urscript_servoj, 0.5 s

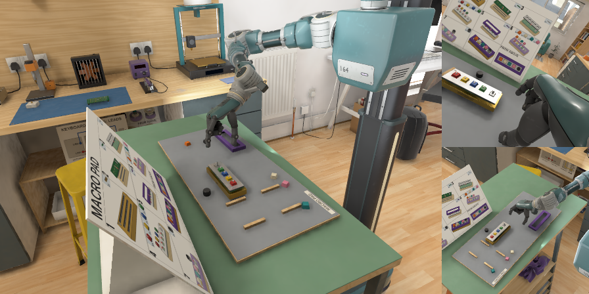R joints 73 57 -93 125 23 -56 91, 524 -79 79, 21 28 -94, 97 3 23, 51, tips 15 2 124, 15 92 126, 6 44 75, -10 40 66, -22 39 60. Torso joints 706. Base. Camera 846 636 501, -36 -80 -49, -90 44 -6
servoj([1.2788, 0.9900, -1.6196, 2.1865, 0.4036, -0.9701, 1.5898])
rq_move(121)
set_thumb([0.015, 0.002, 0.124])
set_index([0.015, 0.092, 0.126])
set_middle([0.006, 0.044, 0.075])
set_ring([-0.010, 0.040, 0.066])
set_little([-0.022, 0.039, 0.060])
set_torso([0.706])
set_base([0.000, 0.000, 0.0000])

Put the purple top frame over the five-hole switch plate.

servoj([1.2827, 1.3113, -1.6609, 2.2378, 0.6877, -0.7233, 1.3890])
rq_move(156)
set_thumb([0.015, 0.010, 0.124])
set_index([0.015, 0.084, 0.126])
set_middle([0.006, 0.044, 0.073])
set_ring([-0.010, 0.040, 0.065])
set_little([-0.021, 0.039, 0.059])
set_base([0.000, 0.000, 0.0001])
